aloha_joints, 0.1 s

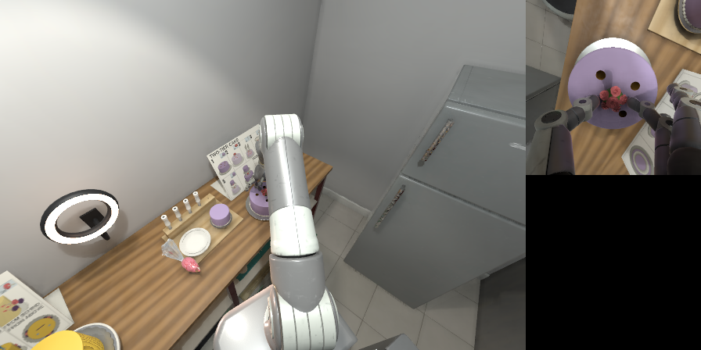R joints 24 55 0 83 -13 50 -77, 640 -261 130, 0 0 -100, 77 64 0, 47, tips 0 -36 176, 30 98 175, 0 34 178, -30 98 175. Torso joints 930. Base. Camera 12 116 962, 62 -35 -70, -50 -87 0
[0.423, 0.952, 0.000, 1.441, -0.227, 0.867, -1.339, 0.31, 0.000, -0.036, 0.176, 0.030, 0.098, 0.175, 0.000, 0.034, 0.178, -0.030, 0.098, 0.175, 0.930, 0.000, 0.000, 0.000]

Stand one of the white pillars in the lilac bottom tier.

[0.421, 0.890, -0.001, 1.451, -0.245, 0.931, -1.356, 0.24, 0.000, -0.031, 0.176, 0.030, 0.124, 0.158, 0.000, 0.028, 0.177, -0.030, 0.124, 0.158, 0.930, 0.000, 0.000, 0.000]
